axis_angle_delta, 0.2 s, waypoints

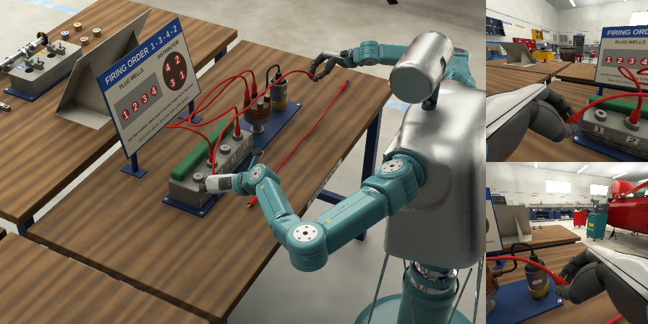R 602 -363 948, 48 48 -73, 77 -64 8, 12, tips 15 33 124, 24 60 125, 6 60 125. L 598 304 946, 48 -49 -73, -77 -64 -8, 11, tips 15 -34 124, 24 -60 125, 7 -60 125. Base. Camera -290 1657 2339, 39 -67 -63, -87 -50 -1

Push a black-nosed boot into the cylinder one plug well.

right position: 0.1 3.7 1.2; rotation: 0.74 -0.33 -0.58 23.8; gripper: 0.0; thumb: 0.3 2.6 -1.1; index: -0.2 -1.3 -0.5; middle: -0.1 -1.2 -0.5
left position: 0.2 0.1 1.4; rotation: -0.73 -0.35 0.58 23.9; gripper: 0.0; thumb: 0.3 -2.6 -1.1; index: -0.3 1.3 -0.5; middle: -0.1 1.3 -0.6
base: 0.0 0.1 0.0
